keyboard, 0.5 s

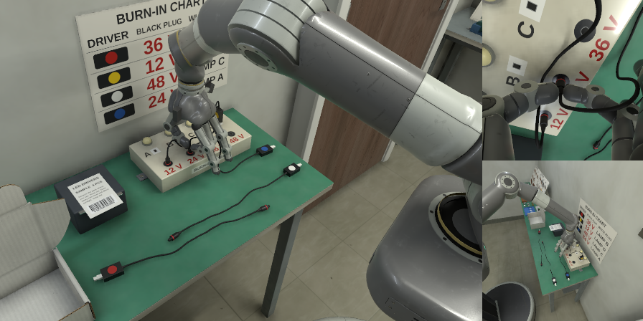R -75 686 794, 0 100 -3, 87 -2 -49, 4, tips 0 -17 159, 30 95 176, 0 11 161, -30 95 176. Base. Camera 754, 6 67 74, 100 -8 0

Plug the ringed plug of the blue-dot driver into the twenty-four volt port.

> r1 z18 thumb 0 -20 7 index 0 27 -18 middle 0 30 10 ring 0 25 -16
